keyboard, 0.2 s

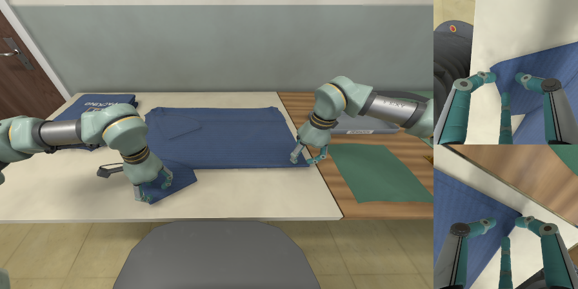R 299 449 384, -1 100 0, 0 0 -100, 39, tips 0 -28 147, 24 14 147, -24 14 146. L -189 449 262, 0 100 0, -73 0 69, 40, tips 0 28 147, 24 -14 147, -24 -14 147. Base. Head 0 45. Camera 1285, 0 71 71, 100 0 0

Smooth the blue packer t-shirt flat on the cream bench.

R> f7 s1 L> f7
